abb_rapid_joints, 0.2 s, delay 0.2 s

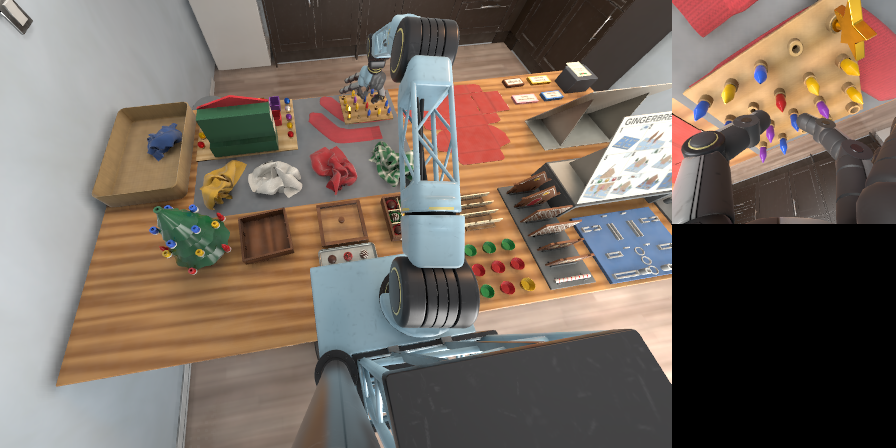R joints 10 65 5 58 -5 41 -63, 1014 -121 866, 29 -3 -96, 51 85 13, 31, tips 0 -28 176, 30 125 157, 0 26 178, -30 125 157. Torso joints 526. Base. Camera 1 194 1655, 43 -7 -90, -15 -99 0
MoveAbsJ [9.5,64.5,4.6,58.1,-5.4,40.7,-62.5], vmax, fine, tool0;
g_MoveTo 30.9;
Set_thumb [0.0,-28.5,175.5];
Set_index [30.3,124.8,156.9];
Set_middle [0.0,25.7,178.2];
Set_ring [-30.3,124.5,157.2];
Set_torso [525.6];
Set_base [0.0,0.0,0.0];

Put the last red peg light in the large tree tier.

MoveAbsJ [9.5,67.2,4.6,57.3,-5.6,38.8,-62.4], vmax, fine, tool0;
g_MoveTo 10.2;
Set_thumb [0.0,-18.3,176.2];
Set_index [30.3,125.1,157.1];
Set_middle [0.0,14.3,178.3];
